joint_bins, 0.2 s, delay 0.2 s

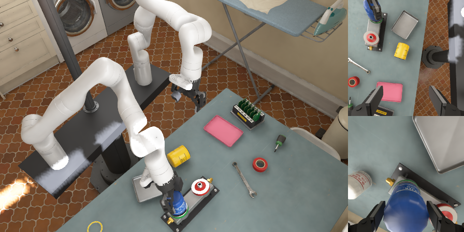R joints 49 56 77 81 -60 66 -129, 685 -220 931, 34 -6 -94, -37 91 -19, 78. L joints 25 29 3 60 -10 87 70, 540 77 1094, 1 -16 -99, -100 3 -1, 85. Camera 943 -514 1960, -38 47 -80, 81 58 -4

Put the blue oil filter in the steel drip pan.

129 138 144 130 113 140 105 234 128 128 128 128 128 128 128 255
